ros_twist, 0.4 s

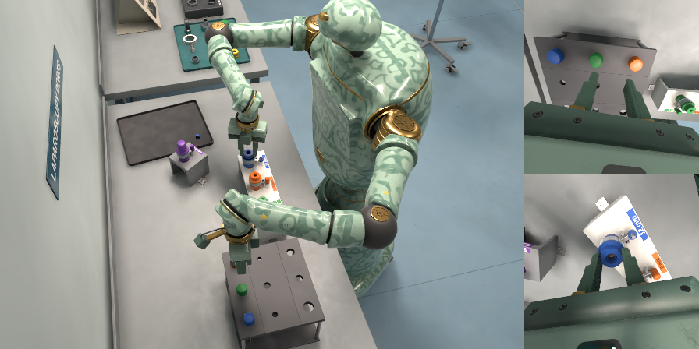R 385 -47 148, 0 0 -100, -88 48 0, 31. L 538 362 231, 0 0 -100, -23 -97 0, 40. Base. Camera 686 938 1254, -21 -61 -76, -94 33 0

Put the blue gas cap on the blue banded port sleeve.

right_twist: {linear: {x: 0.000, y: -0.001, z: 0.001}, angular: {x: -0.01, y: 0.00, z: 0.00}}
right_gripper: {position: 0.044}
left_twist: {linear: {x: 0.000, y: 0.000, z: 0.000}, angular: {x: 0.00, y: 0.00, z: 0.00}}
left_gripper: {position: 0.040}
cmd_vel: {linear: {x: 0.000, y: 0.000}, angular: {z: 0.000}}
